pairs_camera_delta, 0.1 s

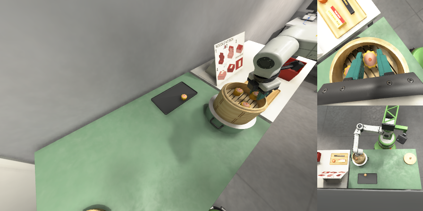R 464 -55 498, 48 46 75, 20 77 -60, 32. Base. Head -24 52. Camera 577, 0 -61 -79

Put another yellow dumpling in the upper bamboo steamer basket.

position x=+0 y=+12 z=+15 rotation rx=+0.1 ry=+0.0 rz=-0.1 grip=-1 | base forward=+0 left=+0 turn_left=+0.0 | head pan=+0.2 tilt=+0.0
